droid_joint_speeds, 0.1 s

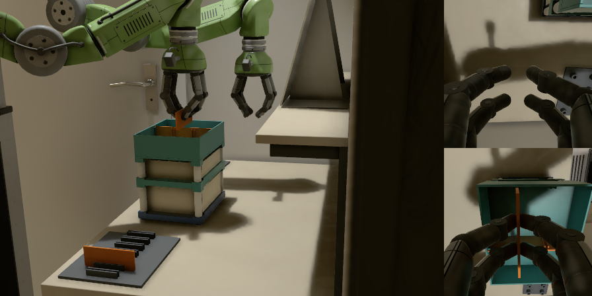R joints -31 -4 57 64 107 164 -41, 449 23 239, -3 0 -100, -100 4 3, 0, tips 18 -6 146, 18 7 146, -18 6 146, -18 -6 146. L joints 3 7 54 46 129 135 122, 568 227 209, 0 0 -100, -100 7 0, 15, tips 19 16 146, 18 -15 146, -18 -16 146, -18 16 146. Torso joints 822. Base. Camera 795 -1053 447, -23 94 -25, 97 23 -2

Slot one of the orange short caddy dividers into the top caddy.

[0.00, 0.00, 0.00, 0.00, 0.00, 0.00, 0.00, 1.00, 0.000, 0.000, 0.000, 0.000, 0.000, 0.000, 0.000, 0.000, 0.000, 0.000, 0.000, 0.000, 0.00, 0.00, 0.00, 0.00, 0.00, 0.00, 0.00, 0.88, 0.000, 0.000, 0.000, 0.000, 0.000, 0.000, 0.000, 0.000, 0.000, 0.000, 0.000, 0.000, 0.000, 0.000, 0.000, 0.00]
